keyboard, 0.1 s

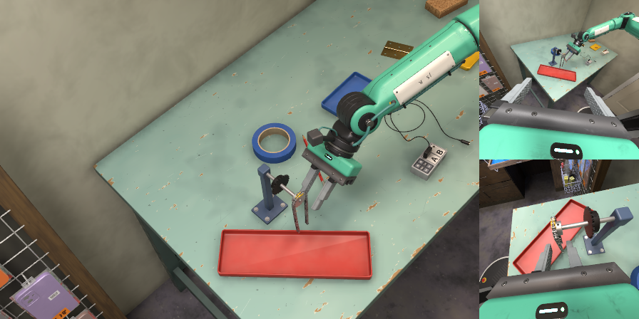R 28 1003 608, -51 72 -48, -68 1 73, 30. L -59 742 143, 6 46 89, 100 -3 -5, 110. Camera 1134, -10 81 58, 99 12 0

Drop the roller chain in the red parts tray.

R> a3 f3 s3
